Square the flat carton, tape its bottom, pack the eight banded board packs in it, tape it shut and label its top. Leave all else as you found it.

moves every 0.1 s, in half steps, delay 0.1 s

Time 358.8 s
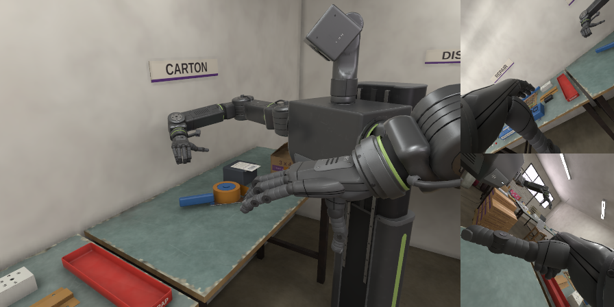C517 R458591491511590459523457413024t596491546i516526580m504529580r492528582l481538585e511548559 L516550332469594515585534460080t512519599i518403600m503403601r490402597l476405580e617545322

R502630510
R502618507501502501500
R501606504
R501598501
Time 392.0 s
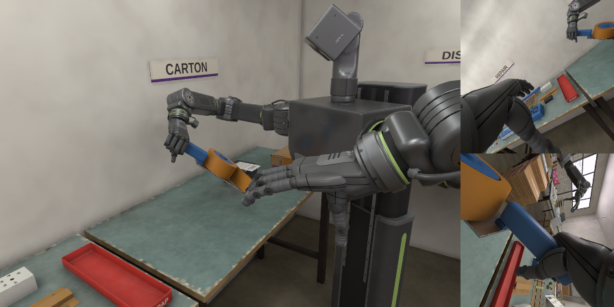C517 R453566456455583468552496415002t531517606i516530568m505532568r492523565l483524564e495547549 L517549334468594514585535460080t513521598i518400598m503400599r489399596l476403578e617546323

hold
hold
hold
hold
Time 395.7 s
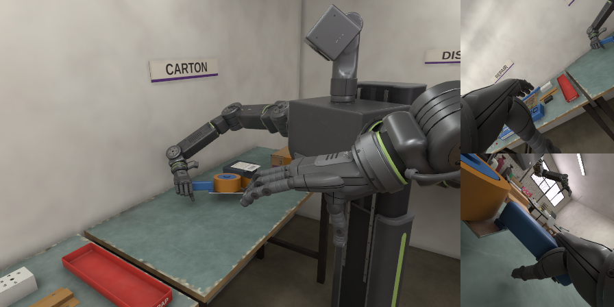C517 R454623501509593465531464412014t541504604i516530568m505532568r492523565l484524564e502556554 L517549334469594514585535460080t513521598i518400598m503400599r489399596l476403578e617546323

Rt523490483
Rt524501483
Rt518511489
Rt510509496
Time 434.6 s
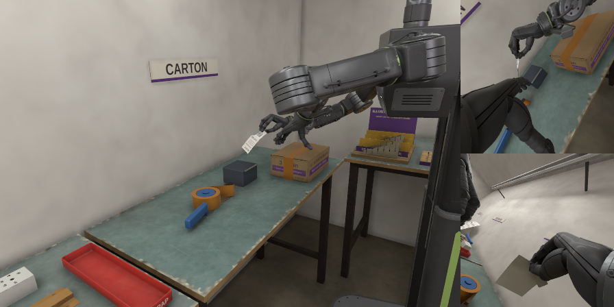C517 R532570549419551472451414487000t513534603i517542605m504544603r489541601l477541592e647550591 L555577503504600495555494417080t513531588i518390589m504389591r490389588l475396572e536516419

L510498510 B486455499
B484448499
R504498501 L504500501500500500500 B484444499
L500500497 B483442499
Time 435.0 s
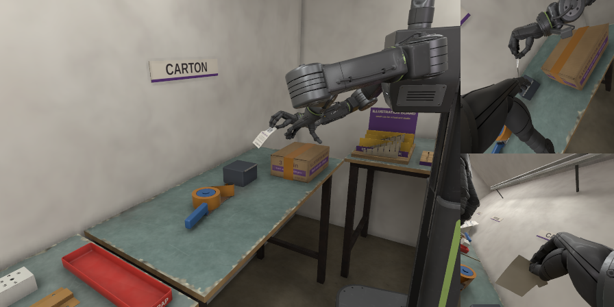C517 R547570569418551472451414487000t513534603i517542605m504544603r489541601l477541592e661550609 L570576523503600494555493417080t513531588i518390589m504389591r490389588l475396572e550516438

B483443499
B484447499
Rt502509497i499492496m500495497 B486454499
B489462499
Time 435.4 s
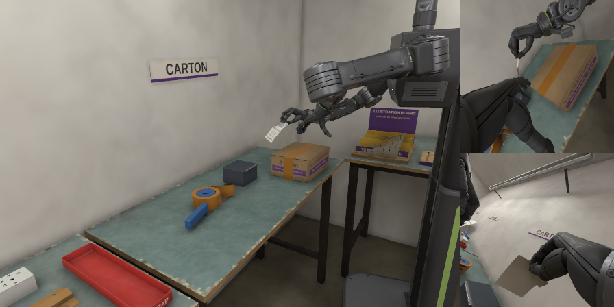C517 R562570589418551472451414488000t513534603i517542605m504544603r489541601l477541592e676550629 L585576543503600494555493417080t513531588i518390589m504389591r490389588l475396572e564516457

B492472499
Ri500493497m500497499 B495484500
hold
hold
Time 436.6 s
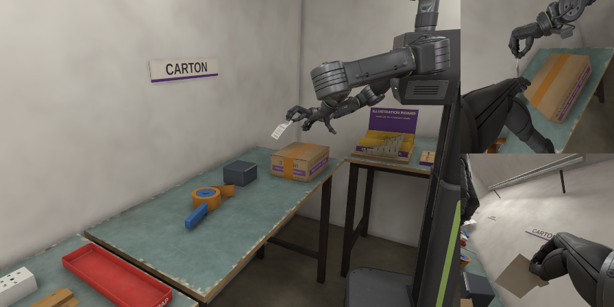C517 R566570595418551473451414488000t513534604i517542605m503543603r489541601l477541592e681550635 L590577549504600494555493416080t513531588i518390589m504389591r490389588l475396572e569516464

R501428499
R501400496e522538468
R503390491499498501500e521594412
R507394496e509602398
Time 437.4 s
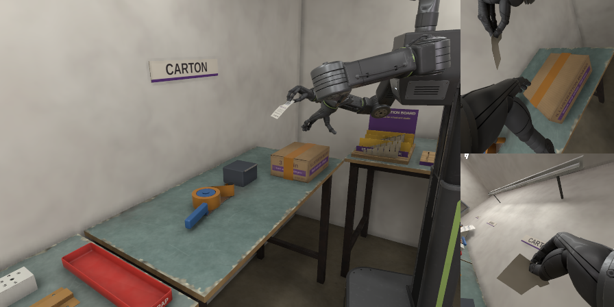C517 R568547594420551467451414484000t513534604i517542605m503543603r489541601l477541592e685561624 L590576549504600494555493416080t513531588i518390589m504389591r490389588l475396572e569516464

R542554502500462506500e515536453
R547562498497458509500
R549566495497456509500
R548568493497456509500
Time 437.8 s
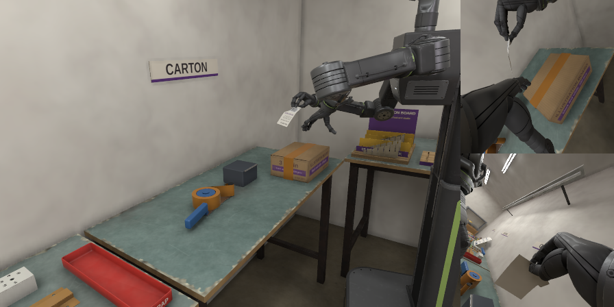C517 R576557594428549450458413474000t513533604i517542605m503543603r489541601l477541592e688567616 L590576549503600494555493416080t513531588i518390589m504389591r490389588l475396572e569516464

R548570496499456507500
R547572498500454506500
R545570496500456506500
R534552497500468503500
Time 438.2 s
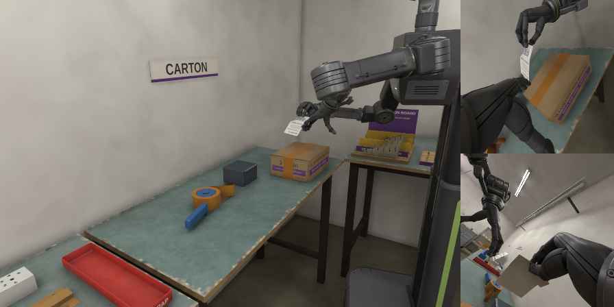C517 R584568593441545433470411466000t513533604i517542605m503543603r489541601l477541592e686569614 L590576549503600494555493417080t513531588i518390589m504389591r490389588l475396572e569516464

hold
hold
R504502499501496499500
hold
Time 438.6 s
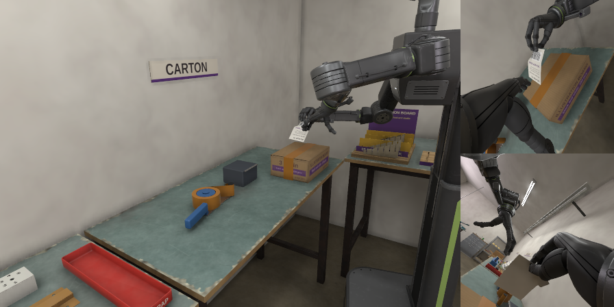C517 R586572593446545429473411464000t513533604i517542605m503543603r489541601l477541592e684568614 L590576549503600494555493417080t513531588i518390589m504389591r490389588l475396572e569516464

R501500499
hold
R510510484 Lt500495505i499506504m500505504r500506505l502505506
R523532456 Lt500490509i499511509m500511509r500512509
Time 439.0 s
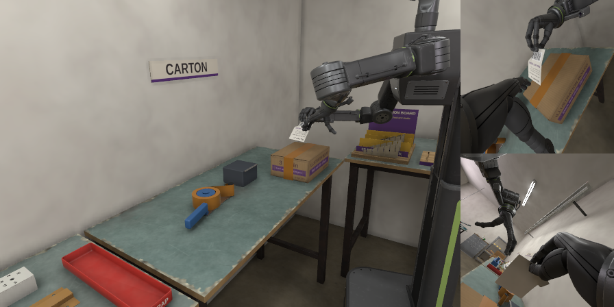C517 R586572592447545429473411463000t513533604i517542605m503543603r489541601l477541592e684568614 L590577549504600494555493417080t513530589i518391590m504390591r490390589l475397573e569516464

R533556440 Lt500489509i500512509m500512509r500512509l501505505
R527574449 Lt500492506i500505504m500505504r500506504l500504504
R518576470e501520462 Li500502501r500503502
R508564489 Lt500500499i500505502m500502500l500501501
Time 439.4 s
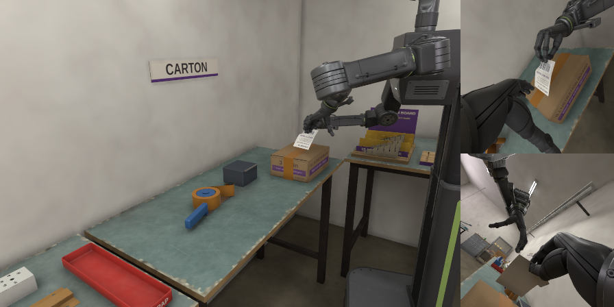C517 R591583585447545429473411464000t513533604i517542605m503543603r489541601l477541592e688571609 L590576549503600494555493416080t513519599i518400598m504399599r490401597l476404580e569516464

R506550500t500510496l500499500 L494514503t500507495i500502501m500502501
R507538504 L480542512t500501499i500502501m500503502
R510532510e497496509 L475568523t500494503i500501500m499500500
R513530512e499492516 L481580534t500480508i500509503m500504501
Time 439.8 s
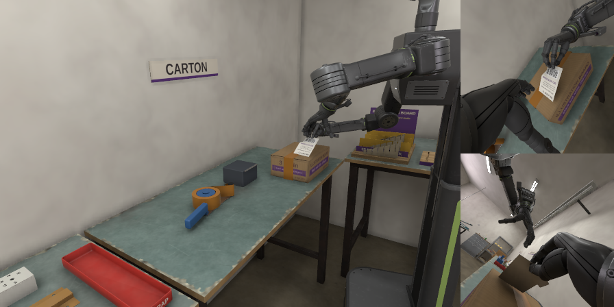C517 R592591585447545428473411464000t513533604i517542605m503543603r489541601l477541592e687573607 L587582551504600494555493416080t513521597i518403599m504402600r490402598l476405580e570519465

R513530515e499490518 L499578547t500500501i500499500m500500501
R514530517e496492516 L524570559500500500500t500499500i500498499m500500501
R514528517e496492513 L538562559t500489503i500504502m500504502
R514530514e493494513 L535558545t500503499i500498500m500500499
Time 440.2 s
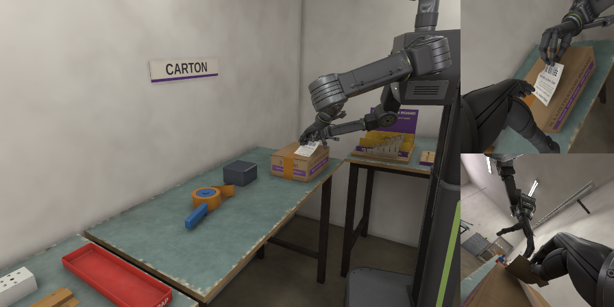C517 R593596588447545428473411464000t513533604i517542605m503543603r489541601l477540592e687571609 L589594559504600494555492417080t513512601i518405600m503403601r490402598l476405580e571528475

R512524511e493494510 L523554525t500506498m500499500
R509516505e496496507 L512546511m500497499
R504506501 L506536503
L503528500
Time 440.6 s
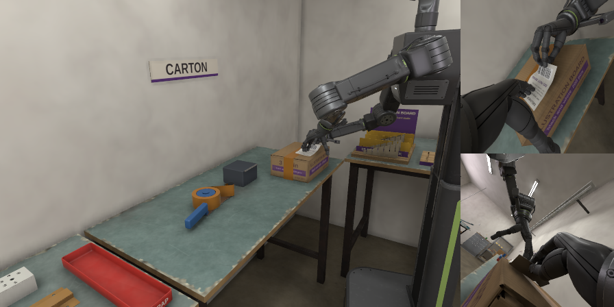C517 R595599590447545428473411464000t513533604i517542605m503543603r489541601l477540592e686570611 L592602563504600494555493417080t513518600i518403600m503402601r490402598l476405580e574533479

L501522499
hold
hold
hold
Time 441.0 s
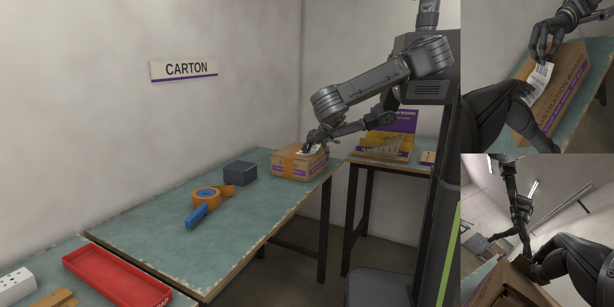C517 R595599590447545429473411463000t512533604i517542605m503542603r489541601l477540592e686570611 L592604563503600496555495416080t513518599i518403600m503402599r490402598l476405580e574535479

L500510497i500500499m501501502
hold
Rt501508498i500494498 Lm500501503
Rt500503499i500498499m500499500 Lm500501503
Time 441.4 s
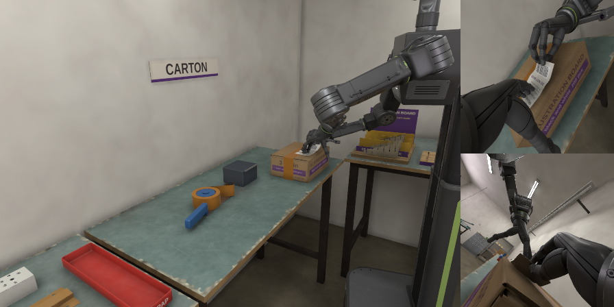C517 R595599590447545429473411463000t512533604i517542605m503542603r489541601l477540592e686570611 L592604563502600496555496416080t513519599i518403599m503402599r490402598l476405580e574535479

Rt500499500i500501500m500501500
Rt500499500r500502500l500502500
Rt500498500i500502500m500502500r500503500l500503500
Rt500497500i500503500m500503500r500504500l500503500 Lm501501503
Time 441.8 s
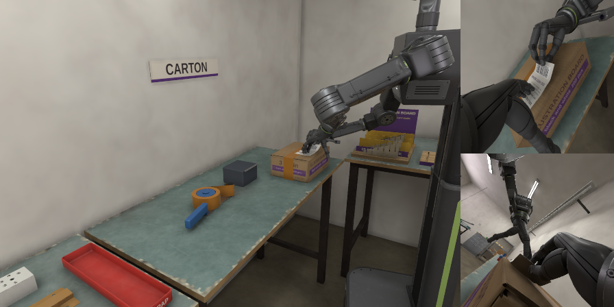C517 R595599590447546429473411463000t512532604i517544605m503544603r489542601l477542592e686570611 L592604563502600496555496416080t513519599i518403599m503402600r490402598l476405580e574535479

Rt500494500i500506500m500506501r500507500l500507500
Rt500487500i500514500m500512501r500510500l500514500
Rt500485500m500511501r500513501l500513500
Rt500487500m500508501r500510501
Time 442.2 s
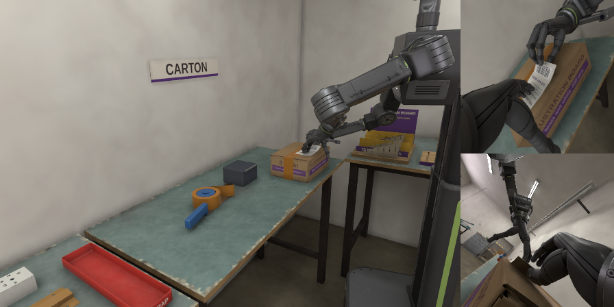C517 R595599590447546429473411463021t513521604i517555605m503554604r489553601l477554592e686570611 L592604563502600497555496416080t513519599i518403599m504402601r490402598l476405580e574535479

Rt500491500m500504501l500507500 Lm500501502
Rr500503501
hold
Rm500501500r500501500
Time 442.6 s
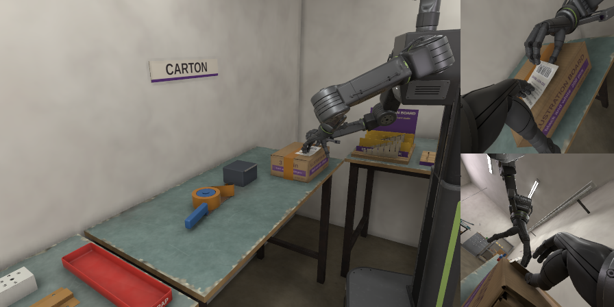C517 R595599589447545429473411463028t513517604i517558605m503558605r489559602l477561592e686570611 L592604563502600497555496416080t513519599i518403599m504402601r490402598l476405580e574535479

hold
Rt500496501
hold
R510502513e506494511
R517502525t500497501e512484525 Lm500502501
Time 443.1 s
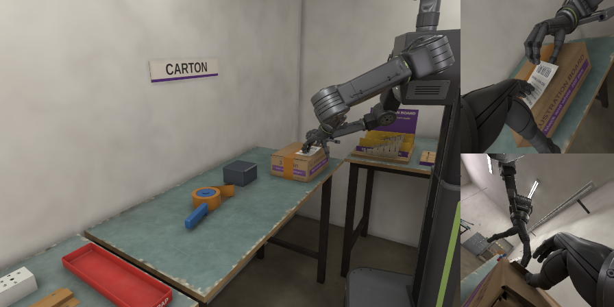C517 R595599590447545429473411463029t513517604i517558605m503559605r489559602l477561592e686570611 L592604563502600497555496416080t513519599i518403599m503402601r490402598l476405580e574535479

R526500536e516476538
R535496547e522470543 L503512500
R546482561 L510510510
R551466566e539458549 L520510522m497505503
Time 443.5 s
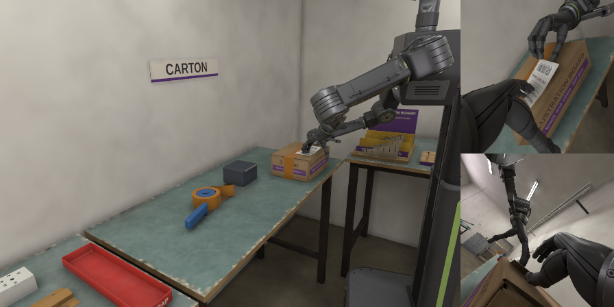C517 R599599595447545429473411463029t513517605i517558605m503559605r489559602l477561592e689566617 L592604563502600497554496416080t513519599i518403599m504400600r490402598l476405580e575535479

R554448571t500501500e546446556 L526510531
R555436573t500505499e551440557 L532510536
R555426573 L533510538m502504503
R552418567 L537510539
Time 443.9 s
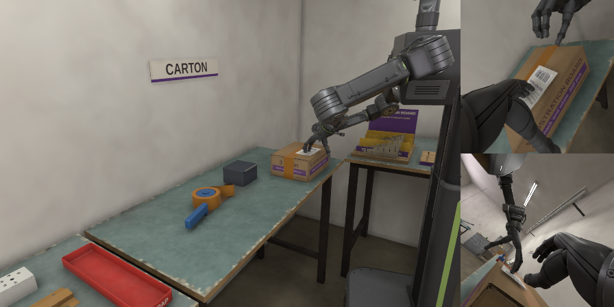C517 R608590607447546429473411463028t513518605i517558605m503559605r489559602l477561592e697557626 L595604568502600496556496417080t513519599i518403599m498401600r489402598l476405580e576537486

R549410564 L537510539m505505503e515508551
R548412560 L537510539e515506551
R533434543 L536510538m506506504e516506549
R519462524 L535510536m507506504e518508548
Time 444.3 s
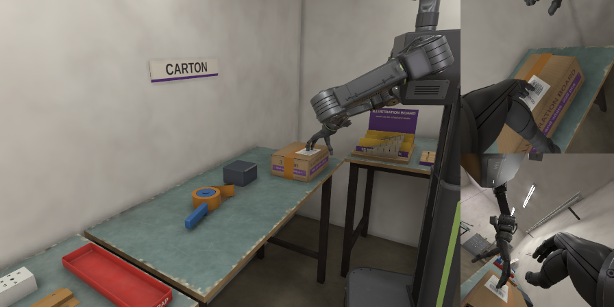C517 R616576618447546429473411463026t513520604i517558605m503559605r489559602l477561592e705546633 L600604575502600496556496417080t513518599i518403599m498401600r488402598l476405580e578539493

L535510536m507507504e519508546
L533506535m507508504
L526480522m508509503
L514450500m508509503
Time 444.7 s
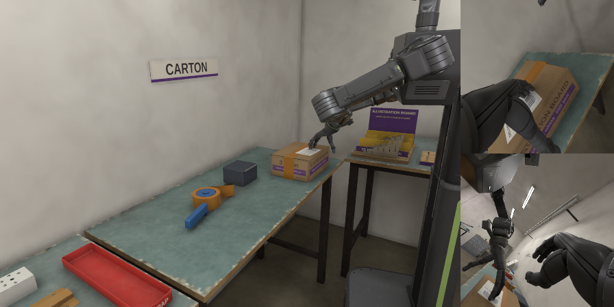C517 R617573620447546429473411463026t513520604i517558605m503559605r489559602l477561592e705545634 L605604581502600496556496417080t513519599i518403599m501400601r489402598l476405580e581539500

L501428467m506507502
L489424434m500497499e461454448
L484430413m497495498e452432437
L481434404m496495498e451412436
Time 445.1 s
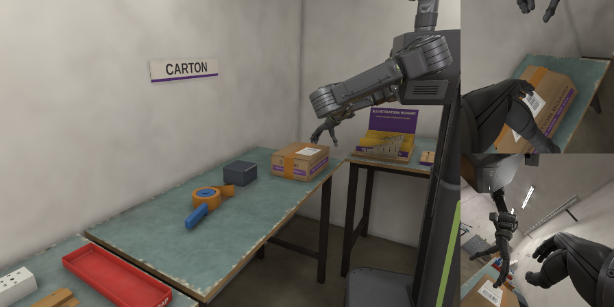C517 R617574620447545428473411464026t513520604i517558605m503559605r489559602l477561592e706545634 L605594576503600495555494417080t513518599i518403599m507407603r490402598l476405580e575533493

L480436403e455402434
L480438403e465414424
L481438401e474430411
L481436401e483438403
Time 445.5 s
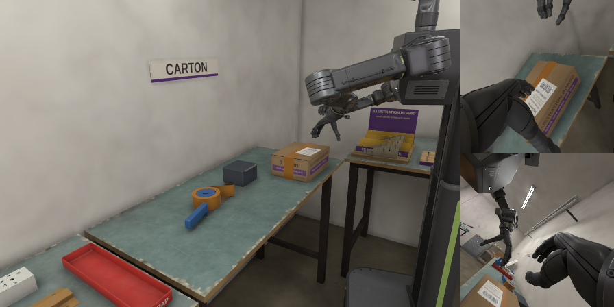C517 R617573620447545428473411464026t513520604i517558605m503559605r489559602l477561592e706545634 L602583561504600495555494416080t513518599i518403599m504403601r490402598l476405580e569519481

L480436400e491442394
R501498496 L481440404e498446393
L487456427
L494474458
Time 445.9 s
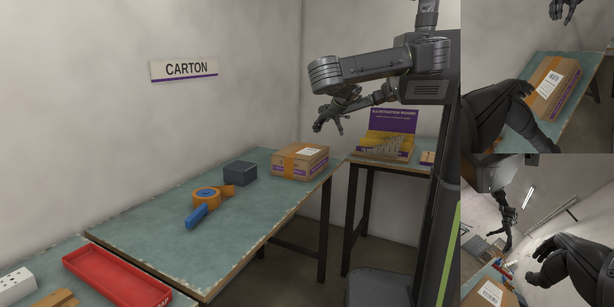C517 R617573620447545428473411463026t513520604i517558605m503559605r489559602l477561592e706545634 L598573545504600495555493417080t513518599i518403599m504403601r490402598l476405580e568510464

hold
hold
hold
hold
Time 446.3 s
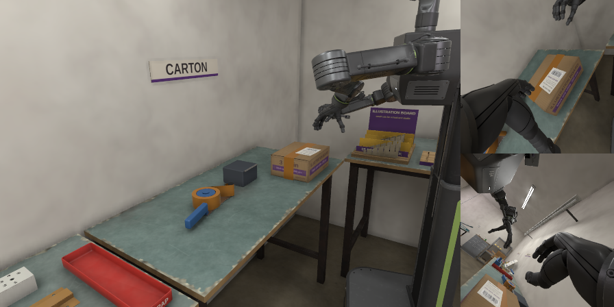C517 R617573620447545428473411464026t513520604i517558605m503559605r489559602l477561592e706545634 L598571542504600494555493417080t513518599i518403599m504403601r490402598l476405580e569509462

hold
hold
R503498494 L503500494
hold
hold
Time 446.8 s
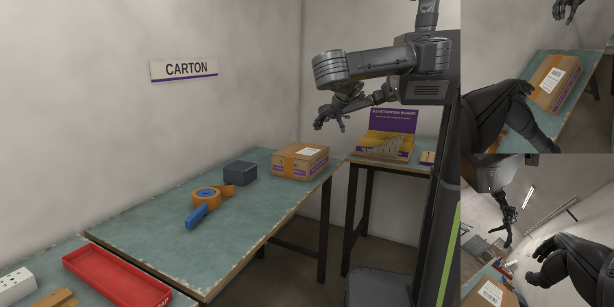C517 R617573619447545428473411463026t513520604i517558605m503559605r489559602l477561592e706545634 L598571542504600494555493417080t513518599i518403599m504403601r490402598l476405580e569509462

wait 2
Rt500494500i500507500m500506500r500506500l500506500
Rt500489500i500512500m500512500r500512500l500512500
Rt500484500i500517500m500516500r500514501l500516499
Rt500482500i500518500m500518500r500516500l500516497
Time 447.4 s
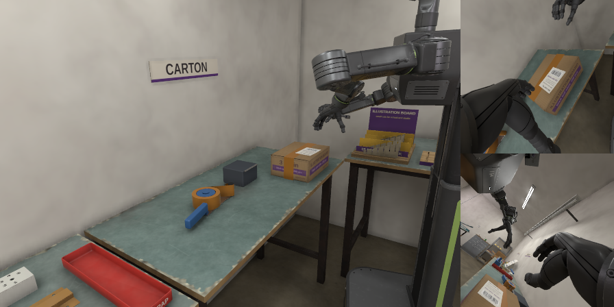C517 R617573619447545428473411463041t513513604i517567605m503567605r489567602l477570592e706545634 L598571542504600494555493417080t513518599i518403599m504403601r490402598l476405580e569509462

Rt500483500i500514500m500516500r500514500l500513495
Ri500508500r500512499
Ri500505500
hold
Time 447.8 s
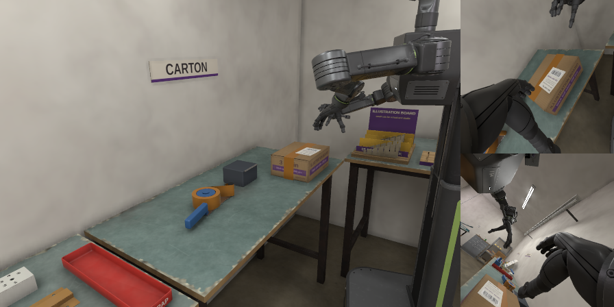C517 R617573619447545428473411463078t513494604i517584605m503585605r489584602l477583588e706545634 L598571542504600494555493417080t513518599i518403599m504403601r490402598l476405580e569509462

hold
hold
hold
hold
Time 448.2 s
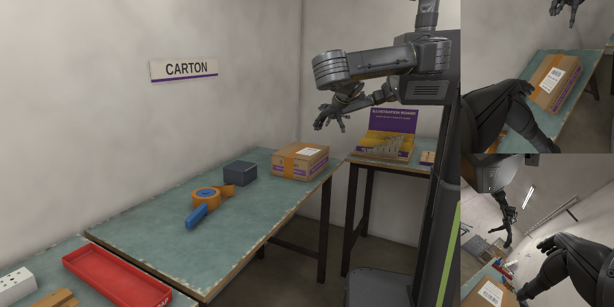C517 R617573619447545428473411463080t513493604i518586605m503585605r489586602l477584588e706545634 L598571542504600494555493417080t513518599i518403599m504403601r490402598l476405580e569509462

hold
hold
hold
hold
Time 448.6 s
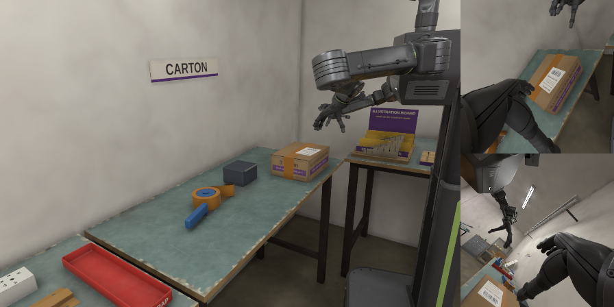C517 R617573619447545428473411463080t513493604i518586605m503585605r489586602l477584588e706545634 L598571542504600494555493417080t513518599i518403599m504403601r490402598l476405580e569509462

hold
hold
hold
hold
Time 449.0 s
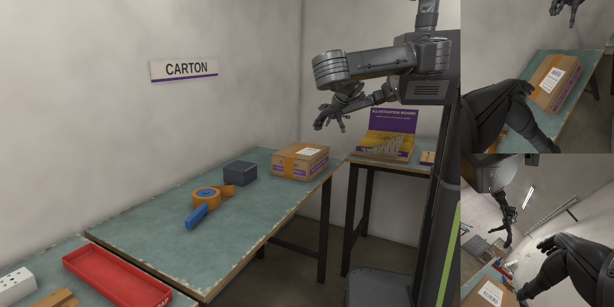C517 R617573619447545428473411463080t513493604i518586605m503585605r489586602l477584588e706545634 L598571542504600494555493417080t513518599i518403599m504403601r490402598l476405580e569509462

done
